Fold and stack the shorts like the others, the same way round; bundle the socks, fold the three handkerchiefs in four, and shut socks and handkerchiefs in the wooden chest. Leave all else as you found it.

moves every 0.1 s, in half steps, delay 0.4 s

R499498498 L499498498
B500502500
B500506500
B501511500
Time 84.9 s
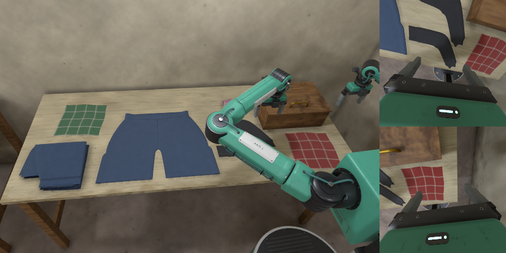C547 R721726505500600500599500517110e798684454 L603721474500600500599500516110e536678412

B501517500
L497500497 B501524499
B501530499
B502534499
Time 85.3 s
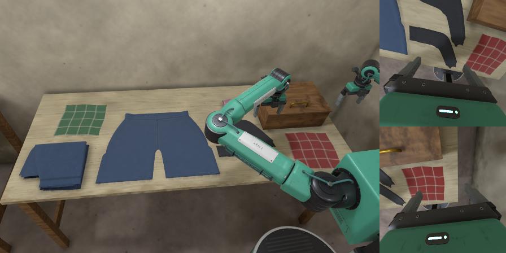C547 R719726504500600500599500517110e797684454 L602720474499600500599501516110e535678412

B502539499
R499498498 B502544499
B503549499
B503554499
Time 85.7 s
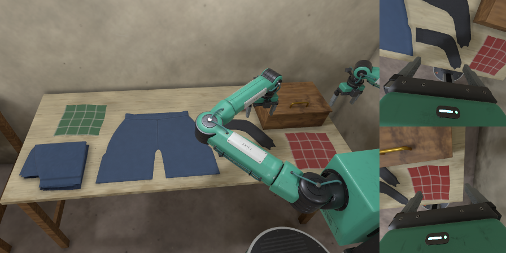C547 R708726503500600500599500517110e788684453 L591721473499600500599501516110e526678411

B503558499
B503561499
B503564499
B503567499
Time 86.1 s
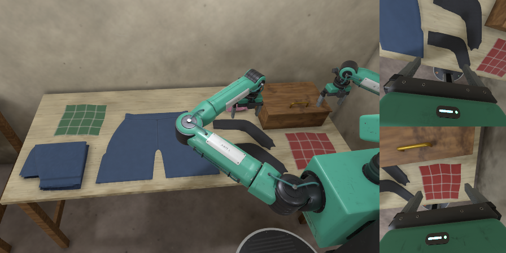C547 R690726501500600500599500516110e769684450 L572720471499600500599501516110e507678410

B504569498
B504571498
B504573498
B504574499
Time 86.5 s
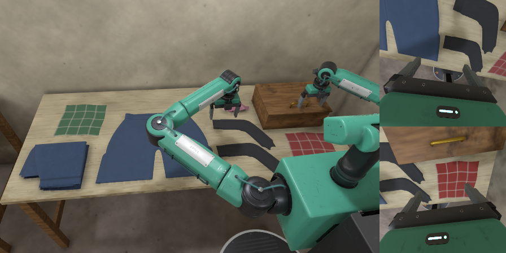C547 R659726497500600500599500516110e736684446 L542721468499600500599501515110e474678407

B504574499
B504574499
B504574498
B504572498
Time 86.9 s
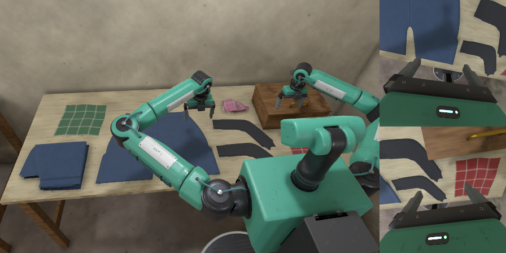C547 R629726494500600500599500515110e705684442 L511721465499600500599501515110e443678405

B503571499
B503569499
B503567498
B504565498
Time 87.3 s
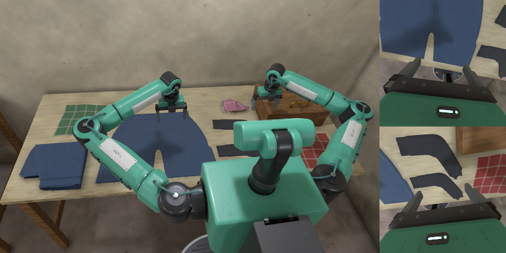C547 R597726491500600500599500515110e674684439 L480721463500600500599500514110e412678402

B503561499
B503557499
B503554499
B503550499
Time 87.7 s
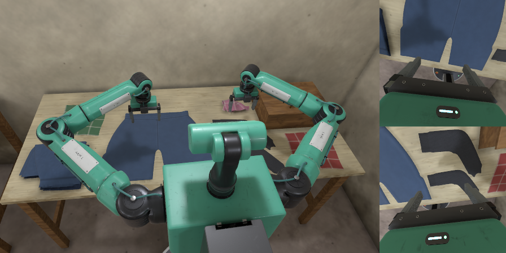C547 R572726488500600500599500515110e652684436 L454721460500600500599500514110e389678400

B502545499
B502540499
B502535499
B501529499
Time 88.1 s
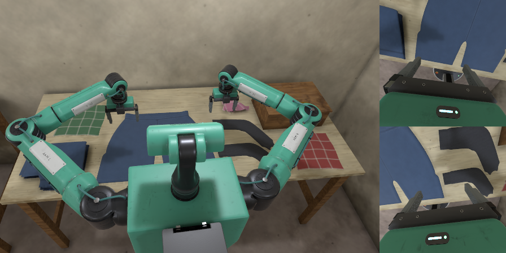C547 R548726486500600500599500514110e627684434 L430721458500600500599500514110e364678399

B501524500
B501518500
B501513500
B500507500
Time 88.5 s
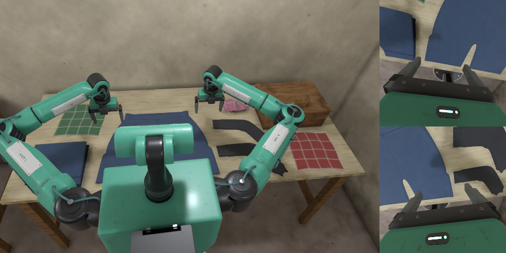C547 R530726484500600500599500514110e607684431 L412721457500600500599500513110e344678397

hold
hold
hold
hold
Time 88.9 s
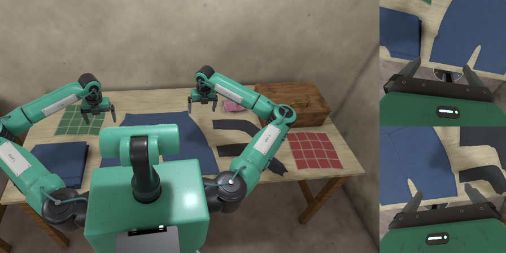C547 R524726484500600500599500514110e601684431 L406721457500600500599500513110e338678397

hold
B501500499
B506503490
B516509474
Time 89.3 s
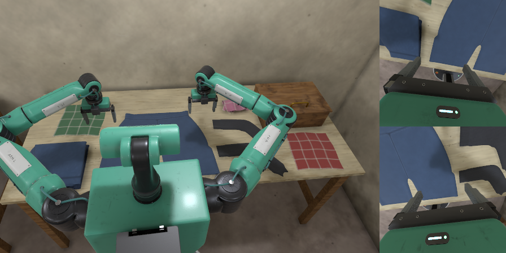C547 R525726484500600500599500514110e601684431 L407721457499600500599501513110e338678397

B527515457
B536519444
B540520438
B540520438
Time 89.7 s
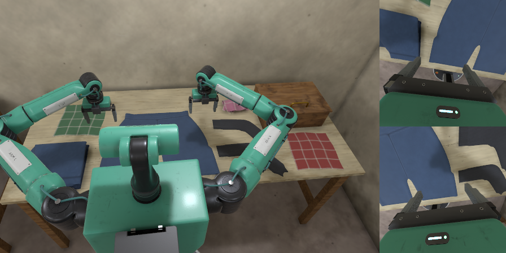C547 R527726483500600500599500512110e601684430 L409720459499600500599500511110e338678399

B536518445
B527514457
B516508474
hold
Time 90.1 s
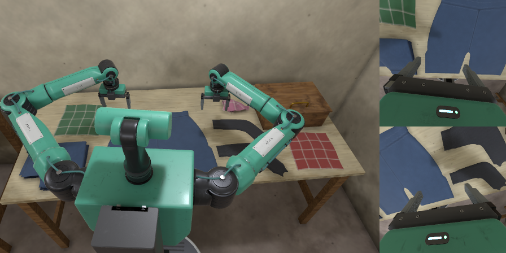C547 R545727490500600500600500493110e609684422 L424721488500600500600500492110e345678444

hold
hold
hold
hold
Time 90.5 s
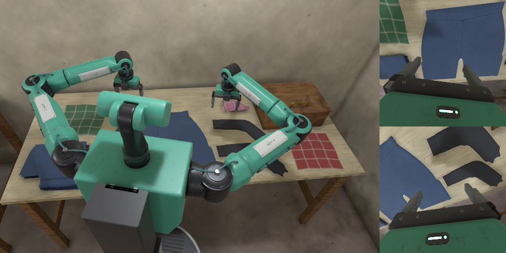C547 R554727491500600500599500484110e612684417 L434721500499600500599501484110e350678462

hold
hold
hold
hold
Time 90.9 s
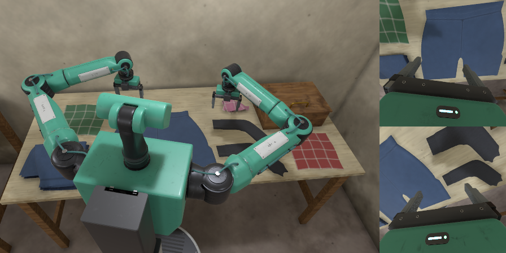C547 R554726490500600500599500484110e612684417 L434721499499600500599501484110e350678462

hold
R495514482500498500495 L522516513502498499495
R492530467500494500489 L545534528504494500489
R493536460500494500500 L558542534506494500500
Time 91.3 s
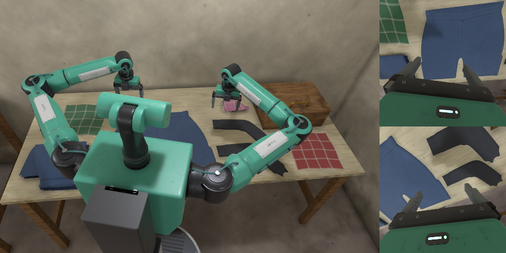C547 R554726490500600500599500484110e612684417 L434721499500600500599501484110e350678462

R494536462500494500495 L558540534506494500495
R491534460500494500500 L553538533506494500500
R491534459500494500494 L553538531506494500494
R491536459500494500500 L553540531508494499500
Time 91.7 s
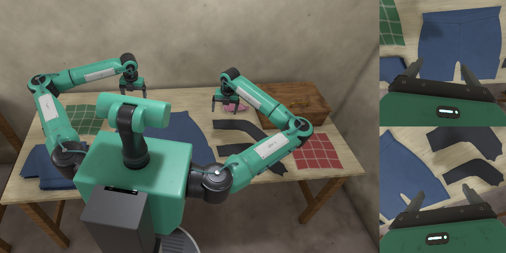C547 R553732485500600500599500487099e614687414 L441727504499600503599501487099e357680467

R491536460500494500495 L553540533508494499495
R491534460500494500500 L554538535506494500500
R489534461500494500495 L553538533506494498495
R489534461500494500500 L553540531506494498500
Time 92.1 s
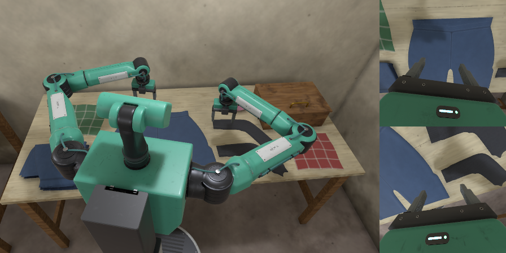C547 R552739477500600500600500491088e616689411 L452734511499600506600502491088e366683471

R489534461498494501494 L551538534508494499494
R491534460500494500500 L553538533508494499500
R491536460500494500495 L553538533506494500495
R491534460500494500500 L553538531506494500500
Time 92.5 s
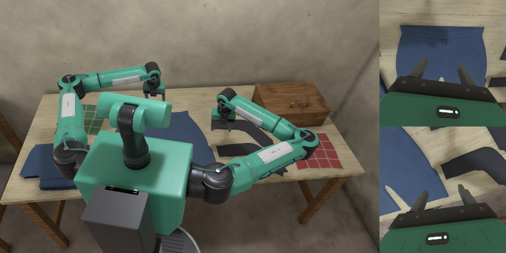C547 R550748468500600500600500497078e619693406 L465744520499599511600501496078e381688477

R489534461500494500494 L551540532506494500494
R490534463500494500500e506508487 L551540534508494499500
R489534461498494501495 L551538534507494497495
R489534461500494500500 L551538532506494498500
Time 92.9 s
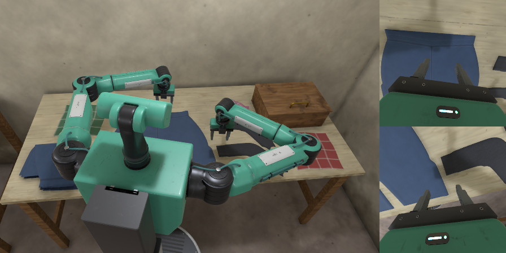C547 R548755461500600500600500500067e620696402 L476752527498599515600502500067e391691479

R489534461500494500494 L551538532506494500494
R489534461500494500500 L553538531508494499500
R491534460500496500495 L551538532508494499495
R489536461500496500500 L551538534506494500500
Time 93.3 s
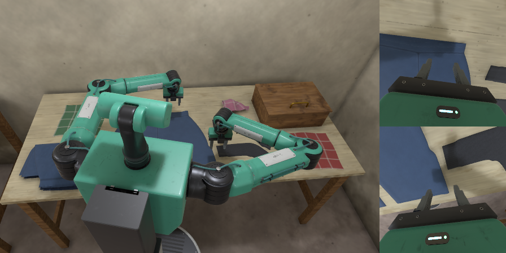C547 R546763452500600500600500506056e622699398 L489762535498598519600501505056e409697480

R490532463500494500500 L548536531506494500500
R493518477 L531522518
R496504491
hold
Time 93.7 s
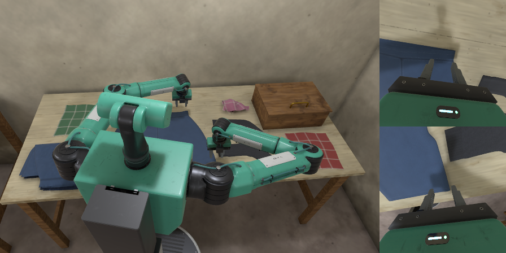C547 R545770445500600500600500509045e622701396 L499770542497597523600501509045e422701478

hold
hold
hold
L499496496
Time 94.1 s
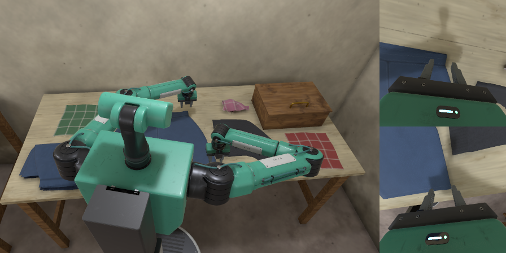C547 R544774441500600500599500511045e623703394 L505774546496597525599501512045e435704475

L496494495
hold
hold
hold
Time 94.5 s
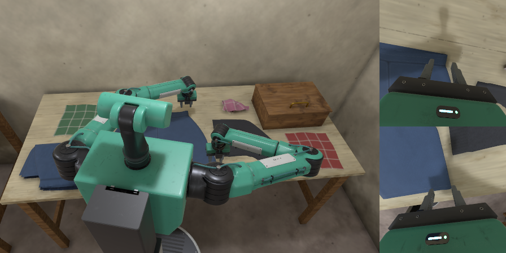C547 R544774441500600500599500511045e623703394 L505774546497597526599500511045e434704475

R497518493 L494520496
R497538486 L488538496
R497544486 L486544497
R496540489 L488538496
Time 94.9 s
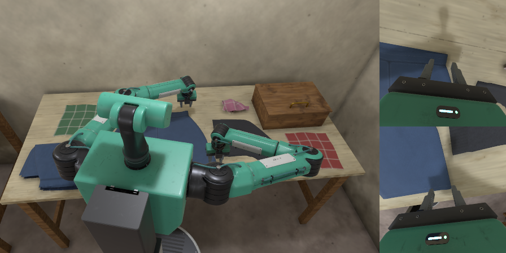C547 R544774441500600500599500511045e623703394 L504773545497597526599500511045e434704475

R496532491 L490532495
R497526493 L492524497
R497520497 L497518497
R497516499 L499516496
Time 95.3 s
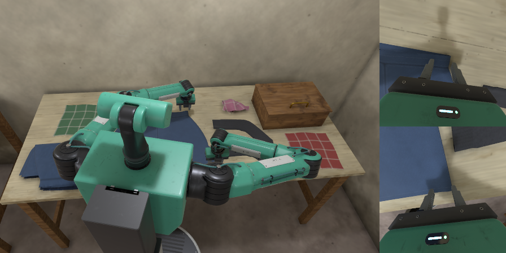C547 R544782439500600500599500511045e622706394 L503781545497597525599500511045e433708475

R499512498 L497512499
R499510498e497498508 L497510499
R497508499 L497508497
R497506499 L497508497
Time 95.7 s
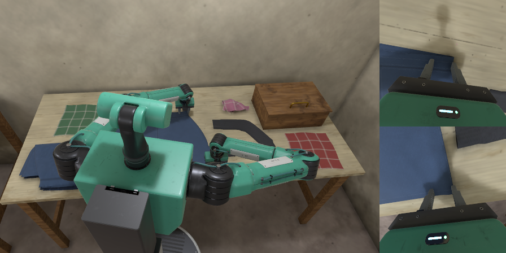C547 R543787438500600500599500511045e622709394 L502787545497597526599500511045e433711474

R499506496
L497504497
hold
hold
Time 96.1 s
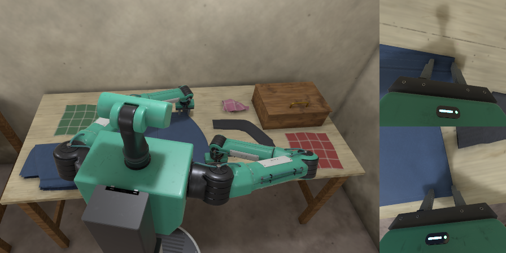C547 R543790438500600500599500511045e621709394 L502790545497597526599500511045e434713473

R497500499499500498494 L495504498499500498494
R496500500499500498490 L492504497499500498490
R493500498 L492504497
R493500498500500500493 L492504497500500500493
R493500498 L492504497
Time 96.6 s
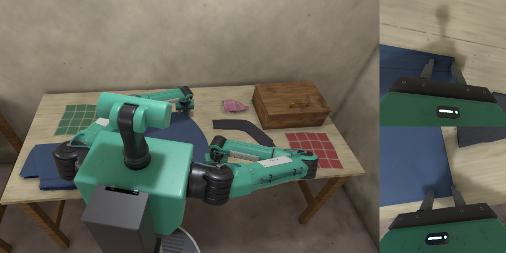C547 R543791438500600500599500511044e621710394 L502790545497597526599501511045e435713473

R495500498500500500494 L493504498500500500494
R495500498 L492504497
R495502498500500500494 L493504498500500500494
R493502498 L493504498
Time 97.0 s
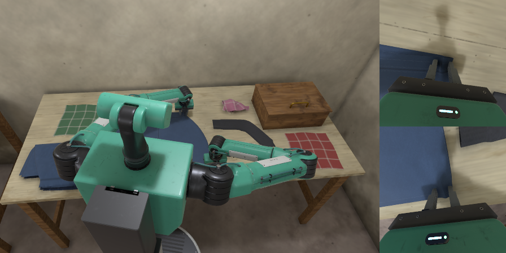C547 R542791438500600500599500511028e621710396 L501790545497597526599500511028e433713474

L493504498
hold
hold
R495500498500500500494 L495504498500498500495
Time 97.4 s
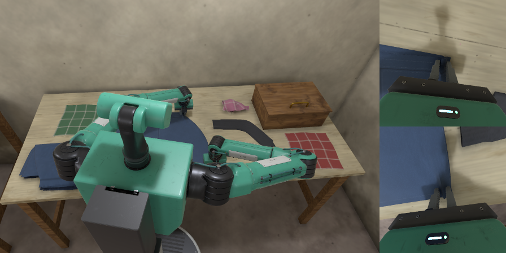C547 R542791438500600500599500511017e621710396 L500790545497597526599500511017e432713474

L493504498
hold
R497502499500500500497 L495504498500500500496
R496502500500500500497
